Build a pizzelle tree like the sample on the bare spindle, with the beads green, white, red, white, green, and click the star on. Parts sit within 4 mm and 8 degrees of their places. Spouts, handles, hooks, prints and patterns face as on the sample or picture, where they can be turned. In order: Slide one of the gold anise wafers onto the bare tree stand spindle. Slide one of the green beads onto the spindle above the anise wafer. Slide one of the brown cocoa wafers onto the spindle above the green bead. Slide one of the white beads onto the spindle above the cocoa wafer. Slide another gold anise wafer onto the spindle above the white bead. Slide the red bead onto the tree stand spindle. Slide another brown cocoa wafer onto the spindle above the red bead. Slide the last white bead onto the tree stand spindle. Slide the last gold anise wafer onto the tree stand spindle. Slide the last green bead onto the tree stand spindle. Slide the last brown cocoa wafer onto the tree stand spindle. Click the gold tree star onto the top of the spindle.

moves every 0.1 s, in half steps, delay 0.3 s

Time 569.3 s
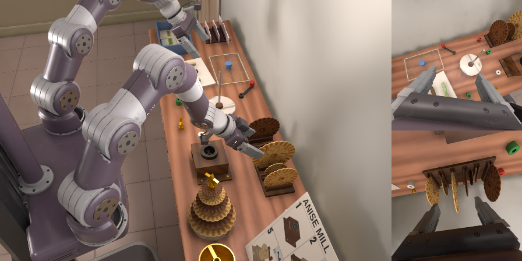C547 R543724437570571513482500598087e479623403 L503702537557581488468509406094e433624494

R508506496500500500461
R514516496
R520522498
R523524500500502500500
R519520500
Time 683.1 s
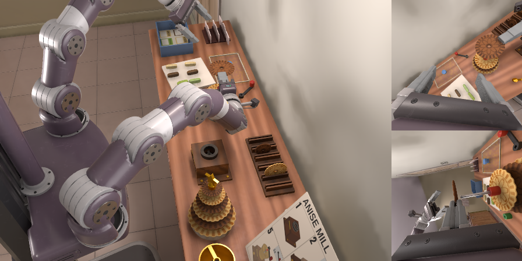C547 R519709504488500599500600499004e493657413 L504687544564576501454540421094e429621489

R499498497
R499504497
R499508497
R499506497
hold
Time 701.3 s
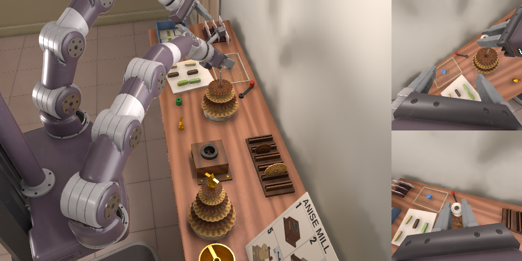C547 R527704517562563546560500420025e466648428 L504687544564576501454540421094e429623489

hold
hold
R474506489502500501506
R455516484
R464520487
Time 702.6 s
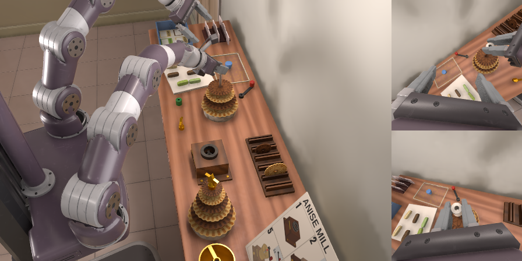C547 R521710515562563547560501420025e463646427 L504688544564576501454540421094e429623489

R499498497
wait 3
R499512497
R499528497
R499546497
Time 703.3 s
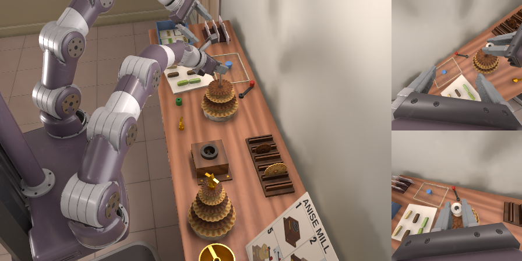C547 R521710515562563547560501420025e463646427 L504687544564576501454540421094e429623489

R499554496
R501548496501500498500
R499538496
R499522497
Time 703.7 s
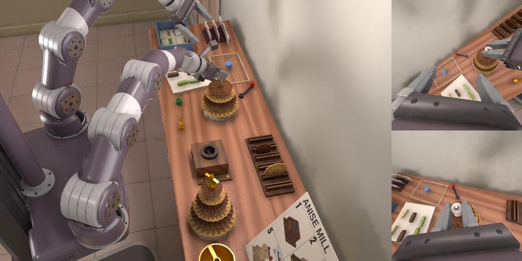C547 R521717515562563547560501420025e463650428 L504687544564576501454540421094e429623489

R499512497500500500511
hold
hold
hold
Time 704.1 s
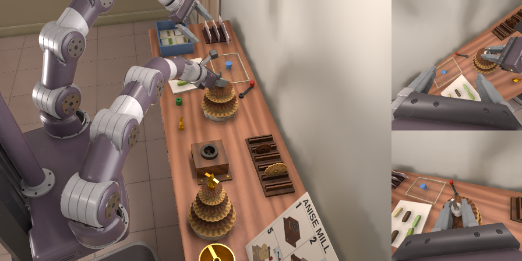C547 R521725515562563547560500420025e464656430 L504687544564576501454540421094e429623489

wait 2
R483492483e494474498 Le501504503
R467486467
R464480445500502500500
R472484422499506502500
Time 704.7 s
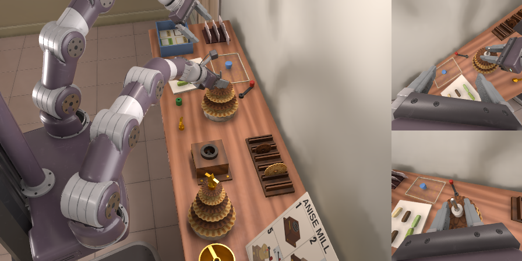C547 R521725515562563547560500420036e464656430 L504688544564576501454540421094e429623489

R501496407499512502500
R530510398499516504484
R544518395497518503500
R546518393497518503500
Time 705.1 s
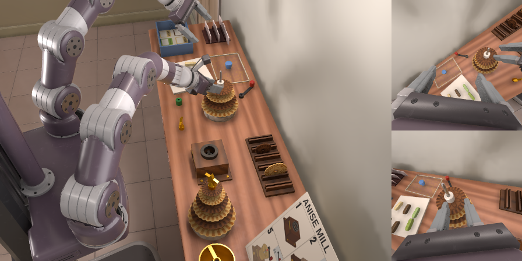C547 R515722502563563545558501418036e460644425 L504687544564576501454540421094e429623489

R545516393497518503500
R545514393497518503500
R545516393499518504500
R545516393499518504500
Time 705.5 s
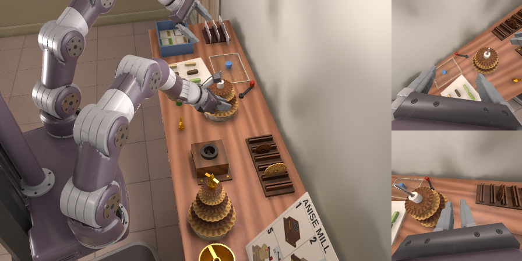C547 R524726481566565536547501412020e464638416 L504688544564577501454540421094e429623489

R545516393497518503500
R544516395497518503500
R544516395497518503500
R546518395499518502500
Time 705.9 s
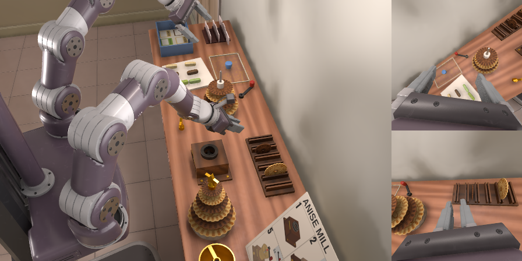C547 R533730458568568527536501407020e469635407 L504687544564576501454540421094e429623489

R547522402499516502500
R549526416497514503500
R542528447497510501500
R530524477500506500500
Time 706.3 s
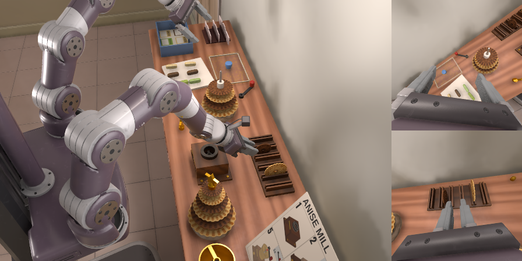C547 R543734436570570518524501403020e475635399 L504687544564576501454540421094e429623489

R515512495
hold
hold
hold
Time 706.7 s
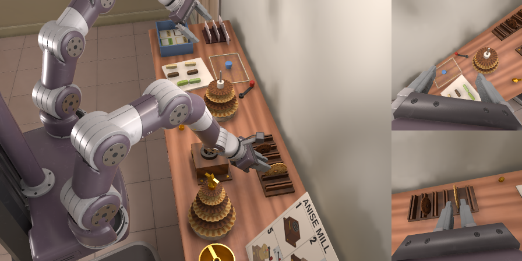C547 R551740427569571513518500402020e481640395 L504687544564576501454540421094e429623489

R505504498
R511512500
R516520502
R520520503498500499500
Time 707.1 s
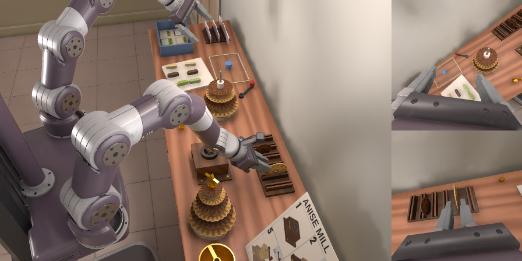C547 R551740427570571513518500402020e481640395 L504687544564576501454540421094e429623489

R516516502
R509510499
hold
R499500497
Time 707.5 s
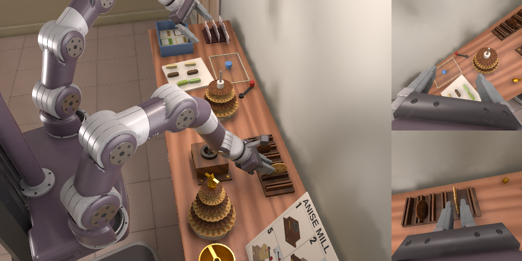C547 R556745428570571512518499402020e485645397 L504688544564576501454540421094e429623489

hold
hold
R501498498502500501487
hold
hold
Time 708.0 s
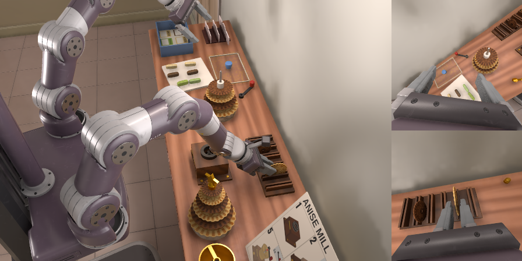C547 R556745428570571512518499402020e485646397 L504687544564576501454540421094e429623489

hold
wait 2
R499486497
R499472497
R497458497
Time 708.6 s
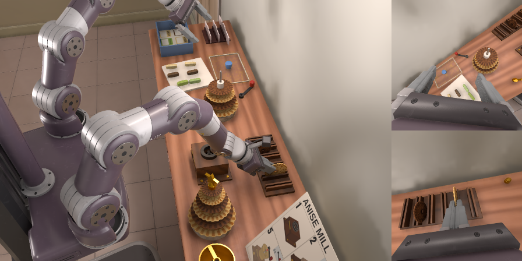C547 R556745428569571512518500402004e485646396 L504687544564576501454540421094e429623489

R495450502498500499500
R486450521490494492500
R480454539482488485500
R473462552477486481500
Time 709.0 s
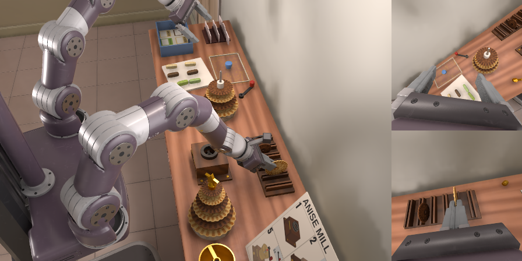C547 R556740428570571513518500402004e484642395 L504687544564576501454540421094e429623489

R469468557476484479500
R469472557476484479500
R469472557476484479500
R468470559476482479500
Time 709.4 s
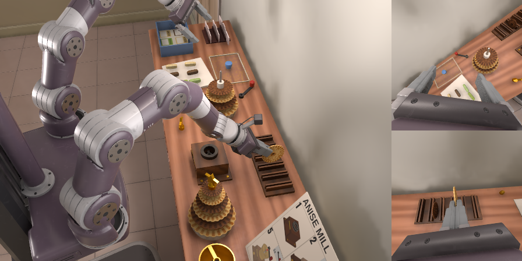C547 R552730436575565510524487404004e479637400 L504687544564576501454540421094e429623489

R468468559476482479500
R468470559478484477500
R470470560478484477500
R468470559476482479500
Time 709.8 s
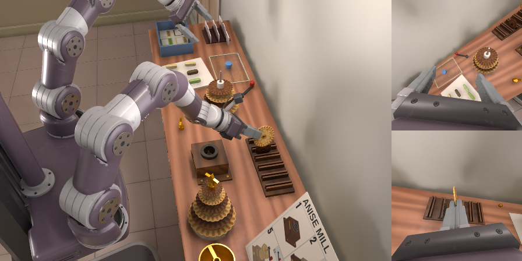C547 R546724450584554509532464412004e473638409 L504687544564576501454540421094e429623489

R468468559476482479500
R468470559476484479500
R468470561478484479500
R468470561478482479500
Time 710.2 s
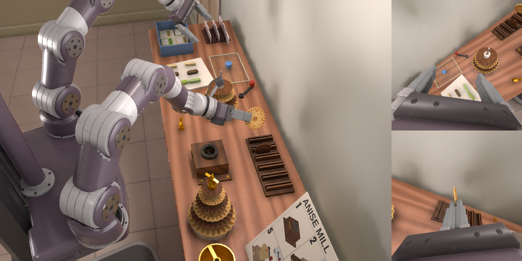C547 R539718463590542511535444425004e466641416 L504687544564576501454540421094e429623489

R468468561476482479500
R468468559476482479500
R466470560476482477500
R466472560476482477500
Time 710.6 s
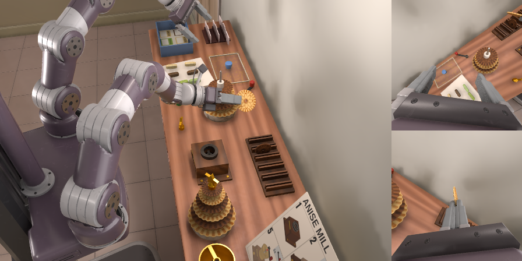C547 R532712477594530516533426441004e461644422 L504687544564576501454540421094e429623489

R468472559478482479500
R468474559478482479500
R468480554476482479500
R469488551476482479500
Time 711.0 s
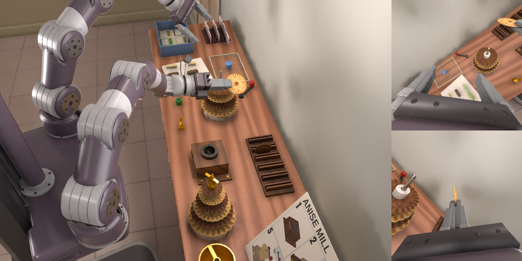C547 R525706491596518524526412461004e456649427 L504687544564576501454540421094e429623489

R473494546478484479500
R477506541476482479500
R482516532478482479500
R490520518483486483500
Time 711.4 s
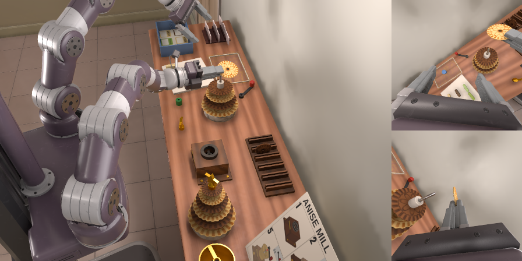C547 R519702503594508534515403480004e453654430 L504687544564576501454540421094e429623489

R494520506489490490500
R496512499
R499502497498498499500
hold
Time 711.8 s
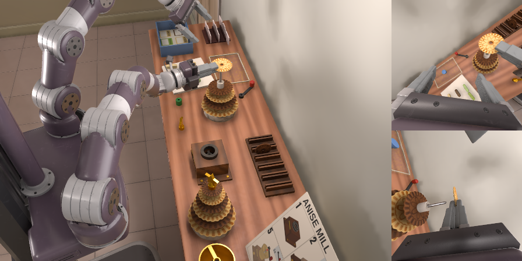C547 R515705511590501543502400498004e452661432 L504687544564576501454540421094e429623489

hold
R500510494
R500522494501500498505
R500516494
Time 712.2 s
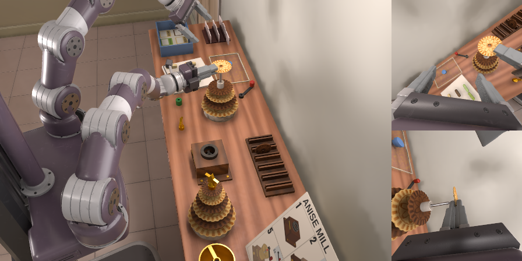C547 R514707511589500545500400501004e452662432 L504687544564576501454540421094e429623489

R499504496500500500500
hold
hold
R499502497
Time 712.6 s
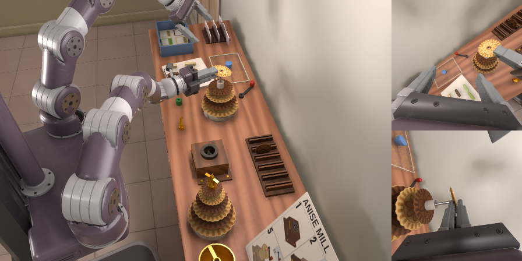C547 R515710511589500545499400501008e452664433 L504687544564576501454540421094e429623489

R499508497
hold
hold
hold
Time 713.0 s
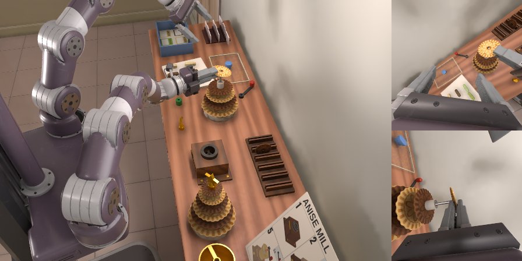C547 R515710511589500545500400501008e452665433 L504687544564576501454540421094e429623489

R499516497499500502500
R499534497
R499544497499500504500
R499544496
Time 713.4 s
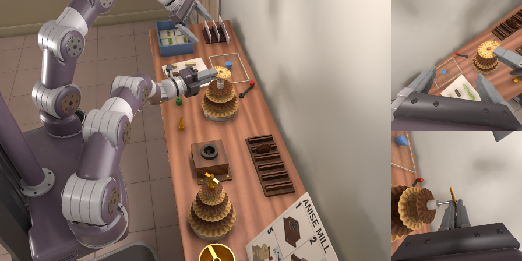C547 R515711511589500545500400501008e452665433 L504687544564576501454540421094e429623489

R499532496499500502500
R499516497499500502505
R499504497
hold
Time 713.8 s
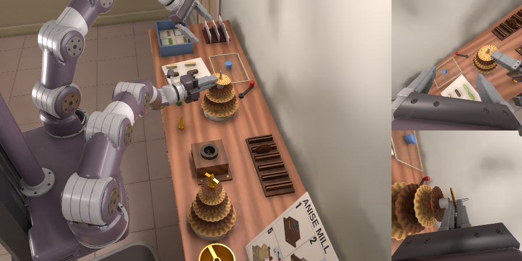C547 R515720511589503545502400502008e453672434 L504687544564576501454540421094e429623489

hold
hold
R486498491
R474496484
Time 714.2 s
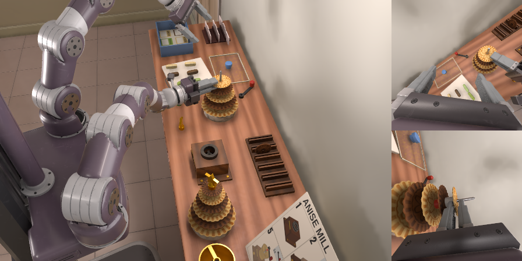C547 R515723511589504545503400502013e453674434 L504687544564576501454540421094e429623489

R464484481503500503500
R458474481508502507500
R461486490514502515500
R470502502519504524530
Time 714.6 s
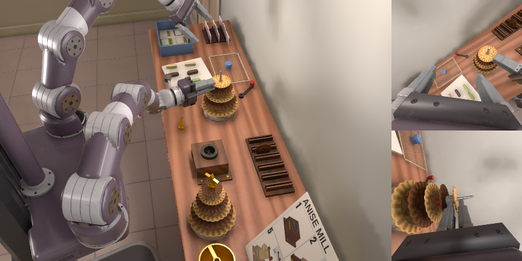C547 R510722509589504546504400501013e450670433 L504687544564576501454540421094e429623489

R476514508522504527500
R477518511522504529500
R475520510522504529500
R476518508522504527500
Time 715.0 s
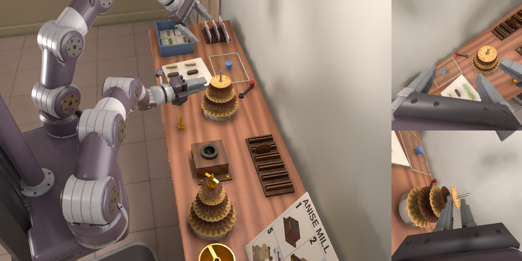C547 R504721508589511545517402490037e447666433 L504687544564576501454540421094e429623489

R476518508522504527500
R476520508522502527500
R475520510524502528500
R477518511523504530500
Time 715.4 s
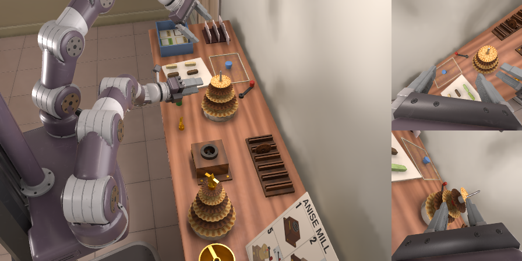C547 R499726511587522545536410474043e444666434 L504687544564576501454540421094e429623489

R477520511522504529500
R475520510522502527500
R475520510522502527500e496498505 Le501504503
R475518510522502527500
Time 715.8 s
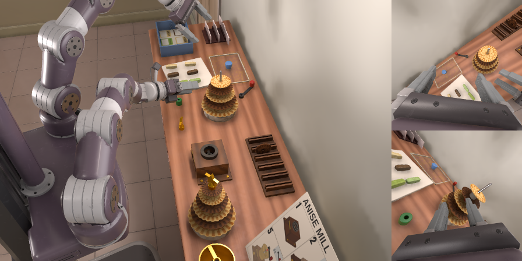C547 R494730514582532547553426458043e442667434 L504687544564576501454540421094e429623489

R475518510522502527500
R475516510522504529500
R475516510522504529500
R475518510522502527500
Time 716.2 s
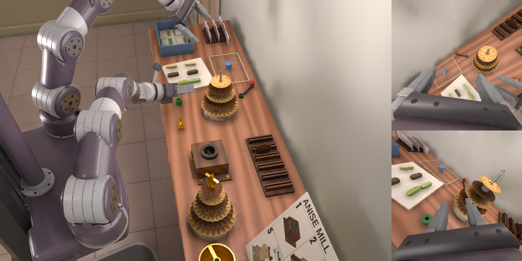C547 R488735517576540551565447446043e441667434 L504687544564576501454540421094e429623489

R474522512522502527500
R476524515522502527500
R476530513522504527500
R480534514522504527500
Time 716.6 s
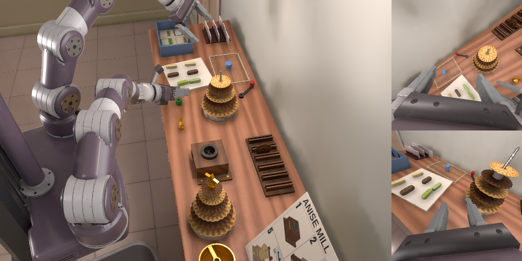C547 R483740520568546557572471437043e441668434 L504687544564576501454540421094e429623489

R487534512516502521500
R494528506509500510500
R497516501
hold
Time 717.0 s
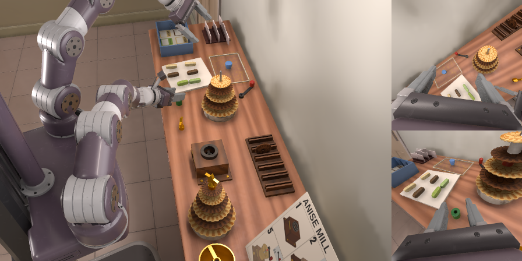C547 R479747524560550562573496432043e441673434 L504687544564576501454540421094e429623489

R499498497
hold
hold
R500506500499500502500
